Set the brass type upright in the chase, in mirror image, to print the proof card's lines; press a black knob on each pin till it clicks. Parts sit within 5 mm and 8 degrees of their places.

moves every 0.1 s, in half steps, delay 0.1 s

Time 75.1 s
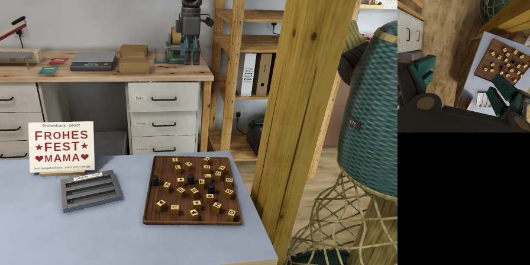C528 R497570520500600500515500401112e584489599

hold
R499500497
R500500496 B500500499
B500500498
R500498496 B500500496
R498498495500498500500 B500500495
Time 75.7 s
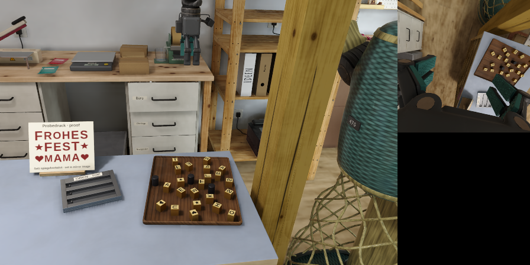C528 R497570520500600500514500401112e585489599

R499500493 B500500494
R499500488 B500500494
R496498483500498500500 B500500493
R495498481 B500500491
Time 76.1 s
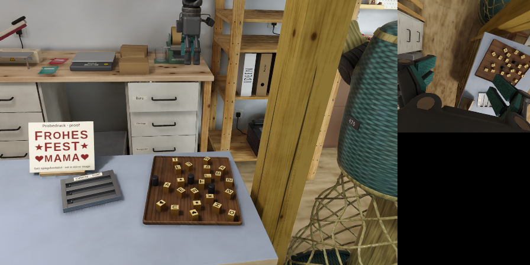C528 R498570521500600500514500401112e586488599

R495500481500496500500 B500500490
R495500481 B500500489
R494500478500496500500 B500500488
R492500474500496500500 B500500487
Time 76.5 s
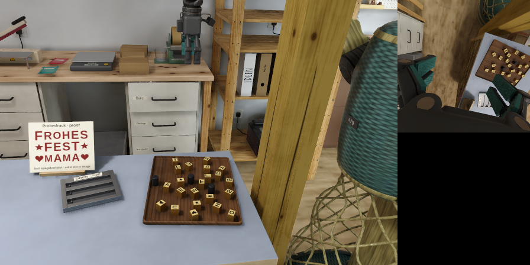C528 R498570523500600500513500401112e588487599

R491500470500496500500e481498483 B500500487
R490498467500494500500e481500483 B500500486
R490498467500494500500e480496480 B500500485
R491500466500494500500e479494478 B500500484
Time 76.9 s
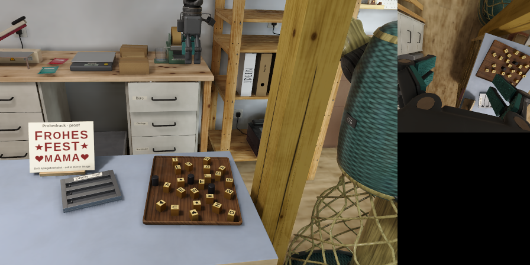C528 R498570524501600500512500401112e589486598

R490500463499494502500e480494476 B500500483
R489500460499494502500e478496475 B500500482
R487500459500494500500 B500500481
R486500457500494500500 B500500481
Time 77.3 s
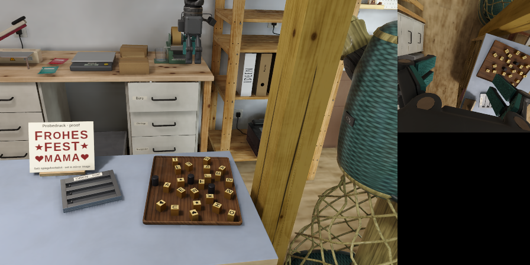C528 R499570525500600500512500401112e591485597

R485498454500492500500 B500500480
R486498452500492500500 B500500479
R486500452500492500500e471500472 B500500479
R485500450499492502500 B500500478
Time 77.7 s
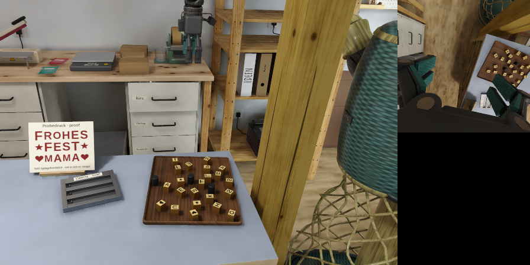C528 R499570526500600501511500401112e593483595

R483500449499492502500 B500500478
R484500447500492500500 B500500477
R483500444500492500500e466500468 B500500477
R481500444500492500500 B500500476
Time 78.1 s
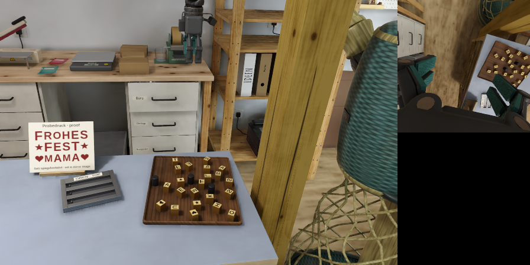C528 R499570526500600501511501401112e595482592

R483502444498490499500 B500500476
R482500442497490501500 B500500476
R482498442499490502500e469502467 B500500476
R483500440500490500500e467502466 B500500475
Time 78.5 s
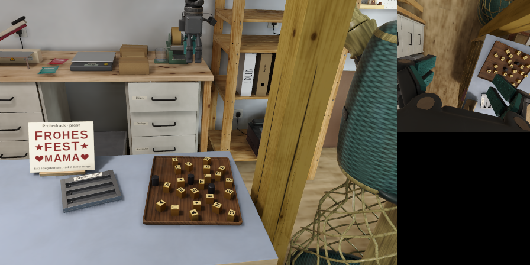C528 R500570527500600500511500401112e597482590

R480500441500490500500e466502463 B500500475
R480498441500490500500e468500464 B500500475
R481500439500490500500e468502464 B500500475
R480500441500492500500e468502464 B500500475
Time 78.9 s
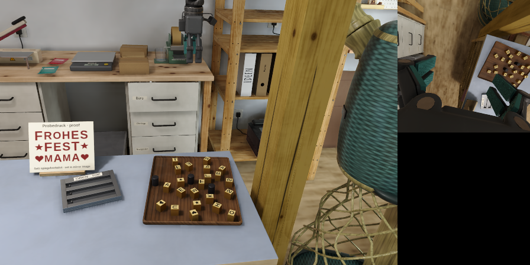C528 R500570527500600500510500401112e598483588

R481500439499490502500e468502464 B500500475
R481500439499490502500e470502465 B500500475
R481500439500490500500e468504464 B500500475
R481500439500490500500 B500500475
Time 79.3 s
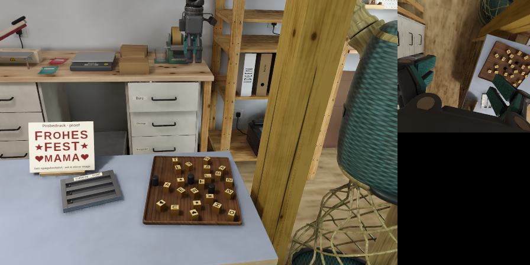C528 R500570527500600500510500401112e600483586

R481500439500490500500 B500500475
R481500439500490500500 B500500476
R481500439499490502500e469508467 B500500476
R480500441499492502500e469510471 B500500477
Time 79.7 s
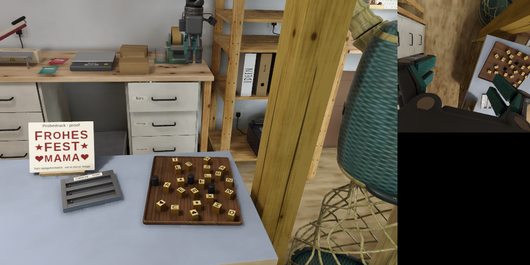C528 R500570527500600500511500401112e602484583

R481502444500492500500 B500500477
R481498444500490500500 B500500477
R484498443500490500500 B500500478
R483500444500490500500 B500500479
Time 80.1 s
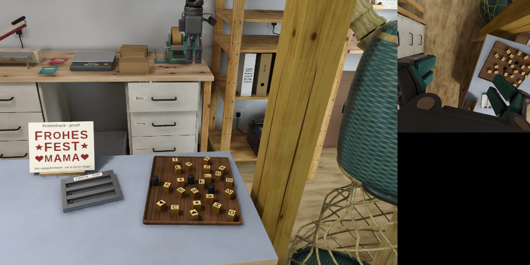C528 R500570527500600501511501401112e603485580

R482500446497492501500e473510473 B500500479
R484500447497492501500e474510475 B500500479
R484500452500492500500e474508474 B500500480
R484500452500492500500 B500500481
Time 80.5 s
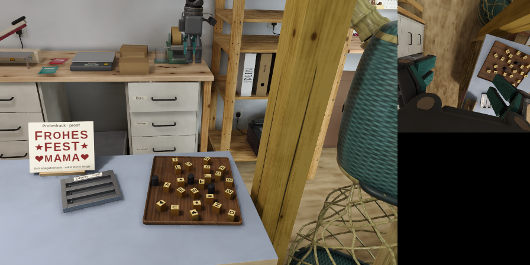C528 R500570527500600500511500401112e605486578

R483500449500492500500 B500500482
R484500452500492500500 B500500482
R486500457499492502500 B500500483
R487500459499494502500e481506479 B500500484
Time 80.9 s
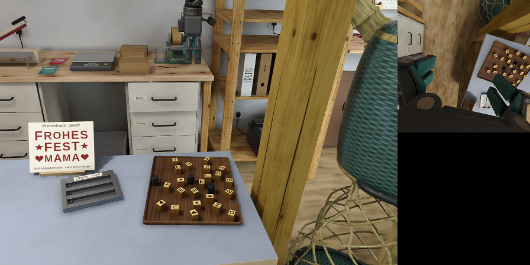C528 R499570526500600500511500401112e606487575

R487500459500494500500e479508478 B500500485
R487500459500494500500e479506478 B500500486
R488500462500494500500e483506479 B500500487
R489500465500494500500e483506479 B500500488
